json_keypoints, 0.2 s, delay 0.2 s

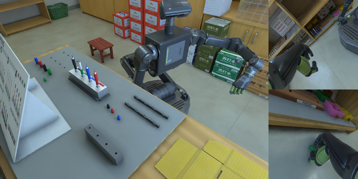R 58 -451 -1, 16 -7 -99, -39 -92 0, 14, tips 18 27 106, 17 67 107, 6 43 74, -10 40 65, -21 39 59. L 473 202 549, -1 0 -100, -8 100 0, 9, tips 17 -30 106, 18 -64 108, 6 -43 74, -10 -40 66, -22 -39 60. Base. Camera 850 -801 1361, -64 39 -66, 55 84 -3
{"right": {"points": [38.4, -443.6, 116.9, 64.1, -435.9, -1.3, 50.9, -466.8, -1.4], "thumb": [17.5, 26.7, 106.2], "index": [17.4, 67.5, 107.4], "middle": [5.9, 43.2, 74.0], "ring": [-9.6, 39.9, 65.5], "little": [-21.5, 38.8, 59.3]}, "left": {"points": [473.3, 202.3, 669.3, 471.5, 216.2, 549.2, 473.8, 187.2, 549.3], "thumb": [17.5, -29.7, 106.4], "index": [18.1, -64.2, 107.9], "middle": [5.9, -43.2, 74.0], "ring": [-9.9, -40.0, 65.5], "little": [-21.7, -38.8, 59.6]}, "base": [0.0, 0.0, 0.000]}

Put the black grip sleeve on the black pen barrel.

{"right": {"points": [38.4, -444.0, 115.3, 64.1, -436.3, -2.9, 50.9, -467.3, -3.0], "thumb": [17.6, 26.7, 106.2], "index": [17.3, 67.6, 107.4], "middle": [5.8, 43.2, 74.1], "ring": [-9.6, 40.0, 65.6], "little": [-21.3, 38.8, 59.3]}, "left": {"points": [473.1, 202.3, 669.5, 471.3, 216.4, 549.4, 473.6, 187.0, 549.5], "thumb": [17.5, -29.6, 106.4], "index": [18.1, -64.1, 107.8], "middle": [5.8, -43.6, 73.7], "ring": [-9.9, -40.0, 65.7], "little": [-21.0, -39.5, 58.8]}, "base": [-0.2, -0.1, 0.000]}
